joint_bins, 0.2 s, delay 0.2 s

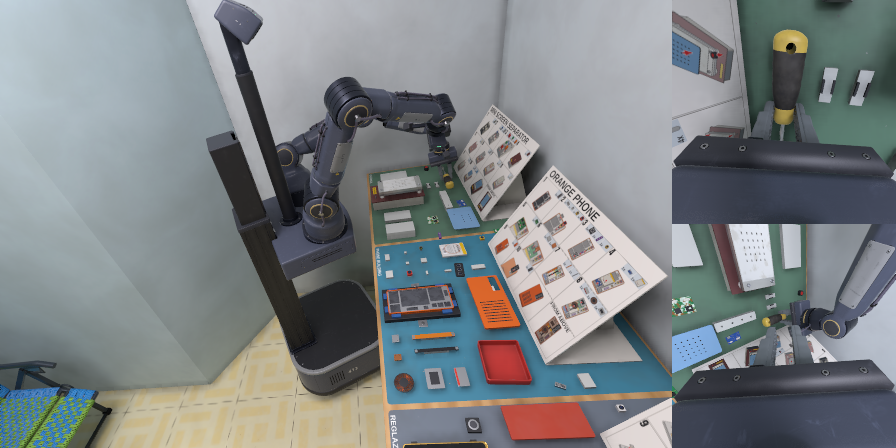R joints 24 15 23 98 16 52 11, 495 -167 266, 28 60 -75, 31 68 66, 19. L joints -23 78 -15 41 -4 59 84, 666 -23 18, 14 -7 -99, -88 46 -16, 25. Torso joints 498. Base. Camera -142 -1081 766, 21 79 -57, 91 -37 -19

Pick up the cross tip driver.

128 128 128 128 128 128 128 120 125 110 131 140 131 134 126 1 128 128 128 128
